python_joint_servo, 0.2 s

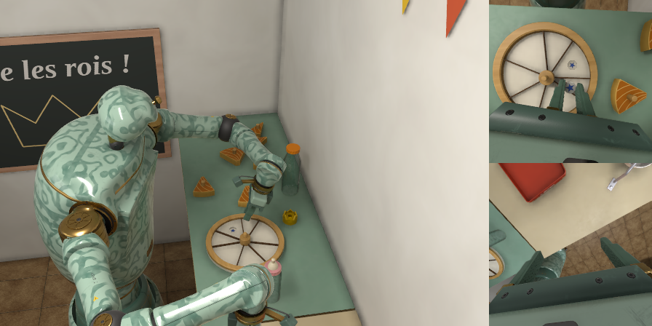R joints 106 63 -78 89 -138 134 157, 523 -410 251, 0 0 -100, 0 -100 0, 110. L joints 77 39 -70 102 -139 133 18, 437 182 90, -34 -3 -94, -9 100 0, 21. Torso joints 243. Base. Camera 602 -1085 1293, -11 78 -61, 99 14 1
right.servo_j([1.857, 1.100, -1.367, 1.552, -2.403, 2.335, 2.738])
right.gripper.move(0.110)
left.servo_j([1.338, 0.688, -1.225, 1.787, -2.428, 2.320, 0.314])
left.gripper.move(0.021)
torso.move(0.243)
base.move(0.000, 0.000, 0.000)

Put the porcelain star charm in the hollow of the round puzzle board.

right.servo_j([1.855, 1.100, -1.367, 1.552, -2.403, 2.333, 2.739])
left.servo_j([1.161, 0.753, -1.042, 1.930, -2.443, 2.299, 0.651])
left.gripper.move(0.000)
